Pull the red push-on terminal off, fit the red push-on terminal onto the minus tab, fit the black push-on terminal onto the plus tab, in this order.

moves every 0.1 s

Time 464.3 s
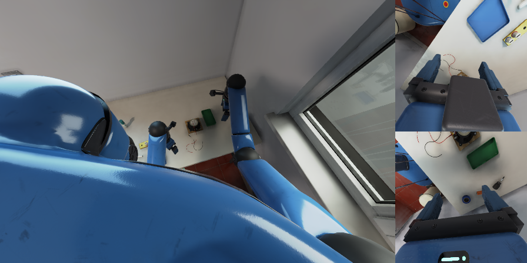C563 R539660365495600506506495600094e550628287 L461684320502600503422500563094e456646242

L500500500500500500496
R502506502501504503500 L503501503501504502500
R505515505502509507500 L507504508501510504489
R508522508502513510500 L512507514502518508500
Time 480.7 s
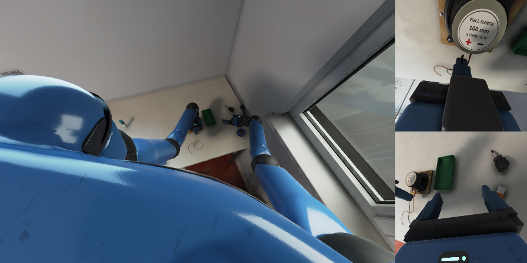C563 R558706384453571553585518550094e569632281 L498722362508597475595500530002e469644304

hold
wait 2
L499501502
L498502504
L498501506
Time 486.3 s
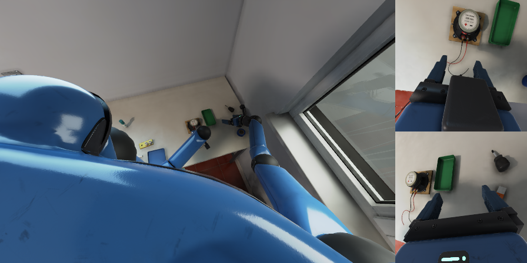C563 R558706384453571553585518550094e569632282 L502701352486588545595500530065e455651268

L501493495511500503500
L500497498
hold
hold
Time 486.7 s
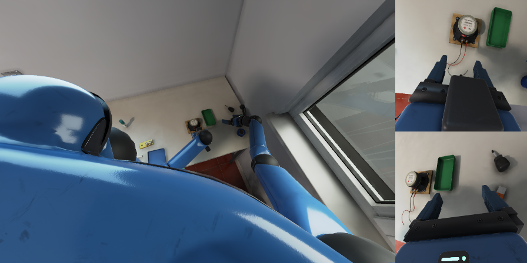C563 R558706384453571553585518550094e569632282 L502700351484584552596500530065e453651266

hold
hold
hold
hold
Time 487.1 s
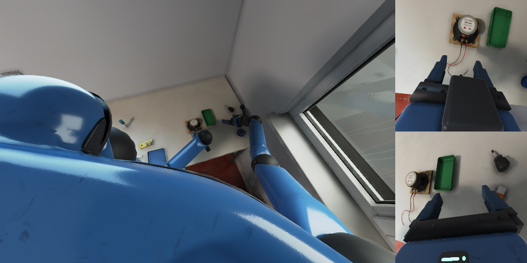C563 R558707384453571553585518550094e569632282 L502700351484584551596500530065e452651266

hold
hold
hold
hold
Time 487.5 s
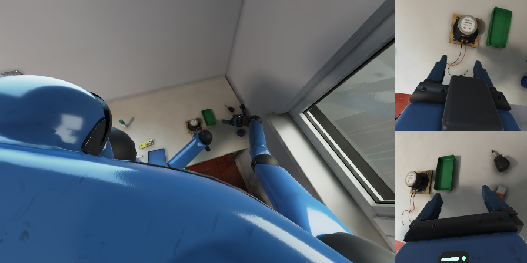C563 R558707384453571553585518550094e569632282 L502700351484584551596500530065e453651266

done
